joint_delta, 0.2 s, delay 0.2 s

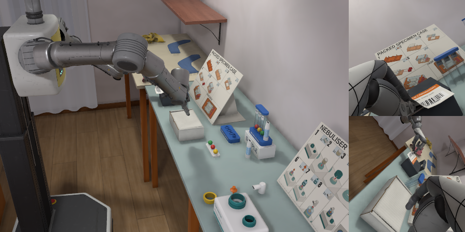R joints 94 52 -124 94 -5 16 63, 660 -104 185, 33 2 -94, -9 100 -1, 33, tips 13 17 134, 16 85 135, 7 47 80, -11 43 71. L joints -2 64 -32 105 -36 -17 105, 578 385 102, 50 -19 -84, -86 2 -51, 0, tips 18 -45 134, 18 -55 136, 7 -48 68, -11 -47 60. Torso joints 797. Base. Camera 410 -1561 965, 12 87 -48, 99 -14 0

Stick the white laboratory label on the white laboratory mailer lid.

R500501500501500500500499t500500500i500500500m500500499r500500500 L554570435529593470507500t502481492i504521490m500500500r500500500 B500500500
